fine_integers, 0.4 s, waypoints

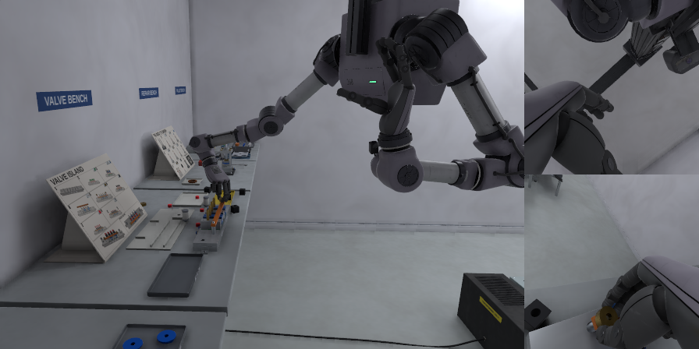R 395 -497 85, -1 -2 -100, -41 91 -1, 20, tips 15 29 125, 22 64 126, 5 63 125, -11 40 65, -27 38 59. L 244 278 573, 76 -18 62, 61 -13 -78, 96, tips 15 12 123, 26 -105 124, 5 -106 125, -16 -106 122, -40 -102 103. Base. Camera 635 948 545, -26 -93 -24, -96 27 1
39528,-49711,8542,6569,-30597,210,1964,1457,2874,12472,2193,6390,12635,500,6286,12548,-1133,4009,6506,-2707,3765,5863,24401,27754,57313,-6355,8033,-16538,9600,1502,1201,12308,2592,-10548,12442,500,-10625,12528,-1612,-10634,12168,-3973,-10205,10317,0,0,0

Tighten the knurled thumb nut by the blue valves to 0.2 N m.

39496,-49811,8580,-6897,-30660,164,287,1618,4432,11978,2097,5227,12229,500,5611,12231,-1135,4009,6092,-2710,3764,5509,24418,27735,57319,-6364,8013,-16543,9600,1500,1194,12310,2592,-10540,12445,500,-10616,12531,-1611,-10633,12168,-3972,-10200,10319,0,2,-1
